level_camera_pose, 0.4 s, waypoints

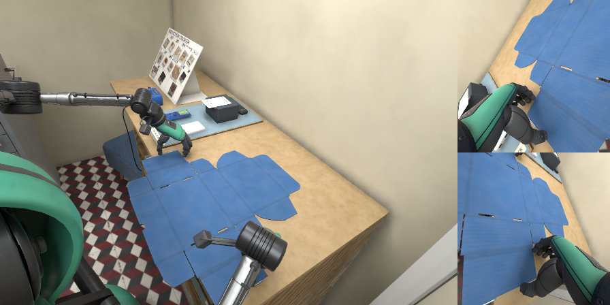R 99 545 283, 10 98 -14, 17 12 98, 70, tips 15 5 125, 21 90 126, 4 90 125, -12 90 122, -27 92 108. L -162 545 682, -15 98 9, -98 -13 -18, 70, tips 15 -5 125, 21 -90 126, 4 -89 125, -12 -90 122, -28 -92 108. Base. Camera 1366, 5 61 79, 100 -7 0
R525636321510598486517512598070t500500500i500500500m500500500r500500500l500500500 L460636420485598509402487482070t500500500i500500500m500500500r500500500l500500500 B500500500

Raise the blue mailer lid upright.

R528635321509598485511514598073t500497500m500502500r500502500l500502499 L460634421489598515401490492070i500502500
